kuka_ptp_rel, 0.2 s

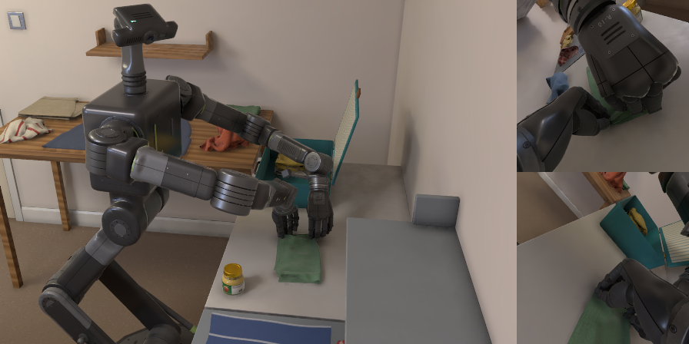R joints 82 7 -114 84 98 -29 -34, 390 120 17, 10 1 -99, -19 98 -1, 0, tips 14 42 124, 22 46 124, 3 51 127, -13 47 122, -28 49 109. L joints 52 38 -63 82 88 -60 -50, 487 136 17, 0 0 -100, -19 98 0, 0, tips 14 -43 124, 22 -53 126, 5 -46 123, -12 -47 122, -28 -49 109. Torso joints 310. Base. Camera 644 -1337 951, -20 88 -44, 98 22 0

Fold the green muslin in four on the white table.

R: PTP_REL {A1 2.03, A2 1.79, A3 0.79, A4 2.85, A5 0.01, A6 -1.07, A7 1.16}
L: PTP_REL {A1 1.39, A2 0.05, A3 0.24, A4 2.02, A5 -0.53, A6 -1.30, A7 2.75}
